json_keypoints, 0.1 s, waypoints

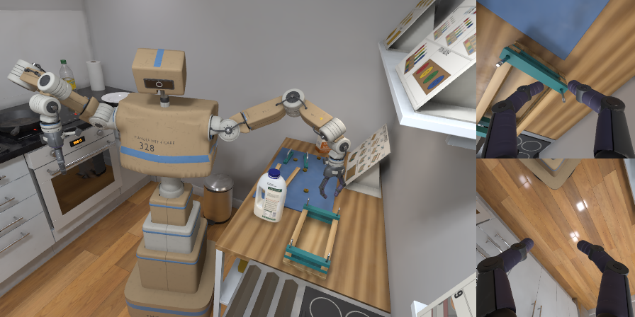R 294 -311 257, 0 0 -100, 80 61 0, 62, tips 0 -40 146, 0 39 147. L 140 741 151, 6 9 -99, -34 94 7, 33, tips 0 25 145, 0 -25 146. Base. Camera 1109 377 837, -87 -4 -50, -9 99 7
{"right": {"points": [292.9, -310.8, 377.1, 260.9, -335.9, 257.0, 326.1, -286.2, 257.2], "thumb": [0.0, -39.6, 146.3], "index": [0.0, 39.0, 146.8]}, "left": {"points": [132.9, 729.8, 270.3, 130.6, 766.1, 152.9, 148.8, 716.0, 149.2], "thumb": [0.0, 25.3, 145.4], "index": [0.0, -24.8, 146.3]}, "base": [0.0, 0.0, 0.000]}

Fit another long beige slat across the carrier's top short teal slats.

{"right": {"points": [293.2, -311.0, 377.0, 260.9, -336.4, 256.9, 326.9, -286.2, 257.1], "thumb": [0.0, -39.5, 146.3], "index": [0.0, 39.6, 146.8]}, "left": {"points": [0.3, 700.9, 247.5, 3.1, 734.3, 129.2, 3.1, 680.5, 126.3], "thumb": [0.0, 25.2, 145.3], "index": [0.0, -24.8, 146.2]}, "base": [0.1, -0.3, -0.001]}
